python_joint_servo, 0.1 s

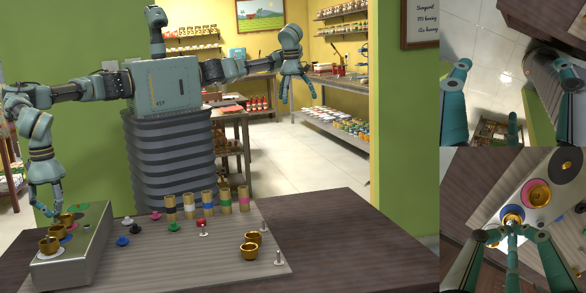R joints 94 63 -105 76 -114 95 79, 510 -501 175, -1 0 -100, 10 99 0, 3, tips 0 -10 146, 8 4 146, -8 4 146. L joints 114 88 -89 124 -129 141 -74, 304 439 338, 0 -1 -100, 53 -85 0, 142, tips 0 82 147, 71 -41 147, -71 -41 147. Torso joints 431. Base. Camera 1654 -521 561, -88 41 -23, 44 89 -10
right.servo_j([1.643, 1.095, -1.835, 1.318, -1.992, 1.663, 1.384])
right.gripper.move(0.003)
right.move_thumb(0.000, -0.010, 0.146)
right.move_index(0.008, 0.004, 0.146)
right.move_middle(-0.008, 0.004, 0.146)
left.servo_j([1.991, 1.531, -1.559, 2.163, -2.258, 2.463, -1.285])
left.gripper.move(0.142)
left.move_thumb(0.000, 0.082, 0.147)
left.move_index(0.071, -0.041, 0.147)
left.move_middle(-0.071, -0.041, 0.147)
torso.move(0.431)
base.move(0.000, 0.000, 0.000)

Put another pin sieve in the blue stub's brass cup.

right.servo_j([1.638, 1.094, -1.834, 1.316, -1.990, 1.657, 1.386])
right.gripper.move(0.000)
right.move_thumb(0.000, -0.002, 0.143)
right.move_index(-0.003, -0.001, 0.140)
right.move_middle(0.003, -0.002, 0.140)
